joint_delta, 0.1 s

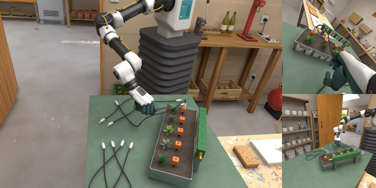R joints -16 72 95 94 -35 -33, 413 -497 78, 12 5 -99, 91 40 13, 11, tips 17 29 106, 18 65 108, 7 44 74, -10 40 66, -21 39 60. Torso joints 436. Base. Camera 1024 -1020 701, -66 52 -54, 57 82 9

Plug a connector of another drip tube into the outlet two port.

R538456470353447712501t499500500i500500500m500500500r500500500l500500500 B500500500
